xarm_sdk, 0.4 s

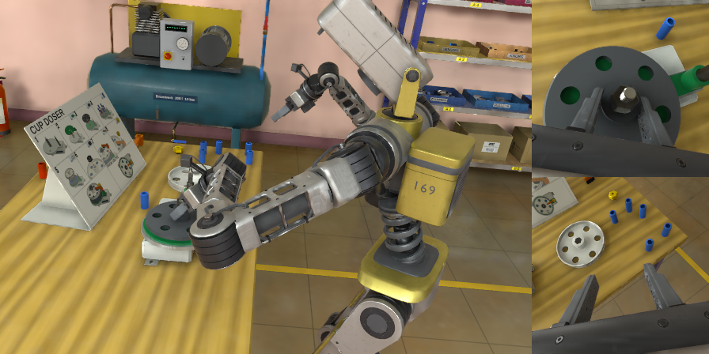R 479 -260 242, 67 6 -74, 9 -100 0, 60. L 473 221 105, 64 1 -77, 1 -100 0, 44. Base. Camera -235 1090 761, 43 -79 -44, -85 -52 9
right.set_servo_cartesian([479.0, -260.3, 242.2, 179.9, -41.9, 5.2])
right.set_gripper_position(462)
left.set_servo_cartesian([472.8, 220.9, 105.4, -179.7, -39.8, 0.2])
left.set_gripper_position(343)
base.move(0.0, 0.0, 0.0)

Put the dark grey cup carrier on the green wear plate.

right.set_servo_cartesian([478.4, -260.8, 242.3, 180.0, -42.0, 5.2])
left.set_servo_cartesian([472.0, 221.5, 102.4, -179.6, -40.0, 0.2])
left.set_gripper_position(265)
